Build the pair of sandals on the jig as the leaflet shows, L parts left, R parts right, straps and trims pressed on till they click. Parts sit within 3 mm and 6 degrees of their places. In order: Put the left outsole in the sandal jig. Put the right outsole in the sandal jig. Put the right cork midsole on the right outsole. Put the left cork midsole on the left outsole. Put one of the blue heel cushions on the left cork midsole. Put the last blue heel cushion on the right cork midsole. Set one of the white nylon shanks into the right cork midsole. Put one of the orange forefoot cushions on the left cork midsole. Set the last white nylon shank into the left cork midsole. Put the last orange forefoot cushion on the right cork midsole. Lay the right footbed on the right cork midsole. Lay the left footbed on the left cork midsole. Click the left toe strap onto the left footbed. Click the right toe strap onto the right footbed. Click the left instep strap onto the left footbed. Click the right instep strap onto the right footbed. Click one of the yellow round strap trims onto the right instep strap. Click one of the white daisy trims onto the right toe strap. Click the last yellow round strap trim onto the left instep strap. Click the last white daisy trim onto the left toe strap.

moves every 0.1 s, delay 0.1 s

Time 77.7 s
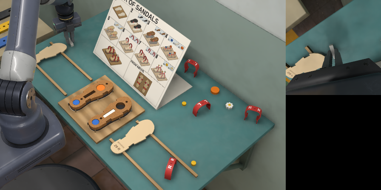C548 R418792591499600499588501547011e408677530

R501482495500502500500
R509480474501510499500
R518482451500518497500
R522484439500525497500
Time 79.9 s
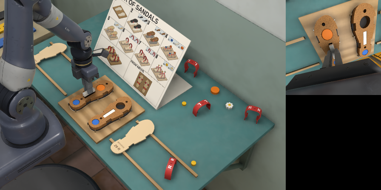C548 R446783507505599485565485425011e418651486

R500504500501500500500
R500501501
hold
R500500501
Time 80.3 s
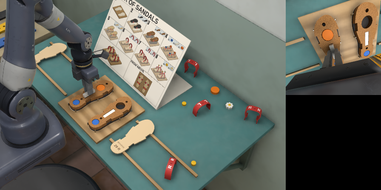C548 R446784508505599486565486425011e419651487

R500502500502500501500
R500503499505500503500
R500504497509500504500
R500504497512500504500
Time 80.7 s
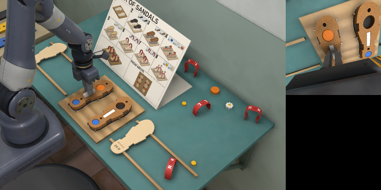C548 R446785508503599489565490425011e420651486

R500502498508500503500
R500500498503500501500
hold
hold
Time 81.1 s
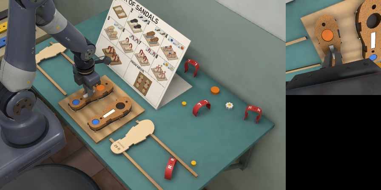C548 R446786507499600501565501424011e421651483

R500500500
hold
hold
R500500501
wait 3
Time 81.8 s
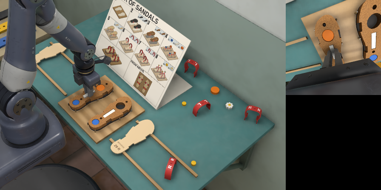C548 R446786508499600500565501424011e421651484

R500500499500501500510
R500500499500501500509
R500500499500500500500
hold
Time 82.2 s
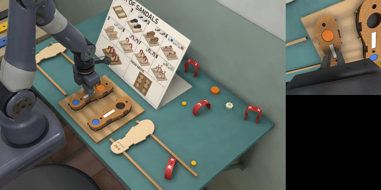C548 R446787507499600500565501424020e421651484

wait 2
R500490500
R500479500
R500473499
R500472499
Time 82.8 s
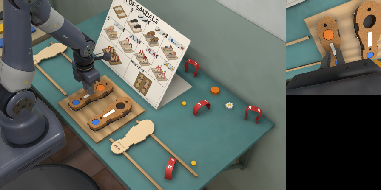C548 R446781508499600501565501424020e418649480

R500475499
R500480500
R500489500
hold
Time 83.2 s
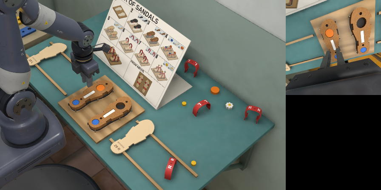C548 R446771507499600501565501424020e408646472

hold
R501500499
B500493500
B500481500
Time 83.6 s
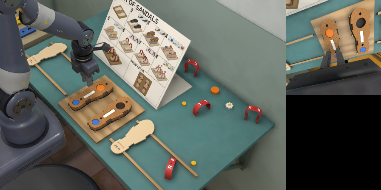C548 R446771507499600500565501424020e408646472

B500468500
B500458500
B501449500
B501441500
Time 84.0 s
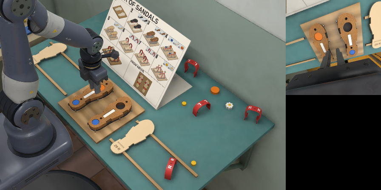C548 R456771496499600500565501424020e416646463

B501437500
B500438500
B500439500
B500445500
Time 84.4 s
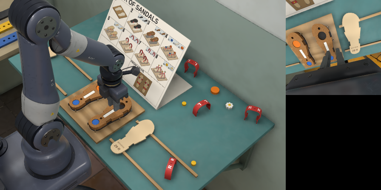C548 R474771475499600500565501424020e434646442

B500451500
B500462500
B501475500
B500488500
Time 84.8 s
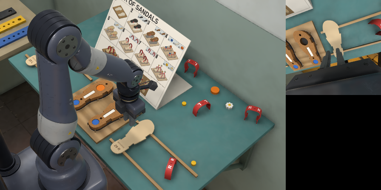C548 R487771460499600501565501424020e449646425

hold
hold
hold
hold
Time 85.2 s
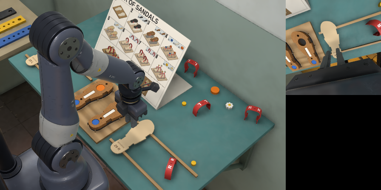C548 R487771459499600500565501424020e450646424

R508501505500500500524
R519502511
R535502520
R548499526
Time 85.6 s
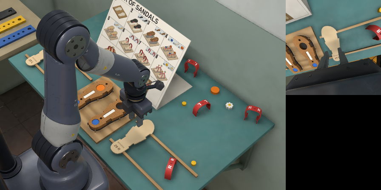C548 R495771464499600500565501424040e456648429

R555497528501500499500
R557496528502500498500
R555496529502500497500
R554498530502500496500
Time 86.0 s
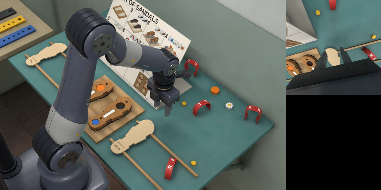C548 R520770477501600502565501424044e471655438

R553502532503500496500
R552505534503500496500
R550509536503499496500
R547513537503499496500
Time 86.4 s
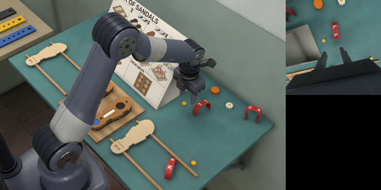C548 R540772490505600505565500424044e481662445

R545517539503500496500
R542520540503500496500
R539525542503500496500
R535526540503500497500
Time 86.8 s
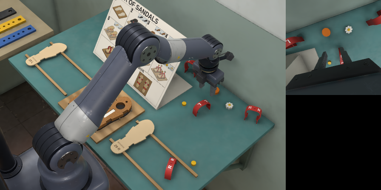C548 R562781509510599509565500424044e497684458

R524520529502500498500
R513512518502500498500
R505505508
hold
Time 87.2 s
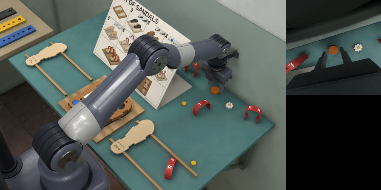C548 R570788518512599511565500424044e502696464

R500499500
hold
R499500500
R499505499
R499510499
